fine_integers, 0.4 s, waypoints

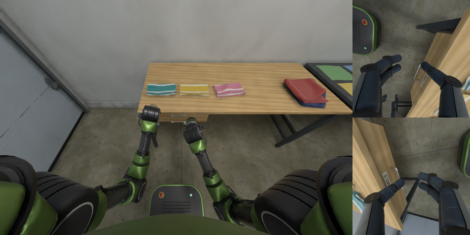R 515 -89 837, 36 -1 -93, -93 10 -36, 28, tips 0 -23 145, 12 22 146, -12 22 146. L 539 133 883, 14 0 -99, 97 21 14, 40, tips 0 29 145, 12 -28 146, -12 -28 147. Base. Head 0 54. Camera 106 0 1534, 58 0 -81, 0 -100 0
51468,-8925,83724,-19051,21178,-3632,2798,0,-2289,14522,1151,2218,14642,-1152,2220,14613,53906,13272,88273,19056,23514,1360,3985,0,2894,14526,1152,-2769,14647,-1152,-2833,14659,0,0,0,11,9496

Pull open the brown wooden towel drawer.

55764,-3901,76976,-17582,18216,-6696,2971,0,-2396,14556,1152,2288,14667,-1151,2292,14638,61111,18109,88343,18605,23703,1502,4010,0,2891,14522,1152,-2852,14710,-1151,-2844,14652,7,3,-1,-16,9500
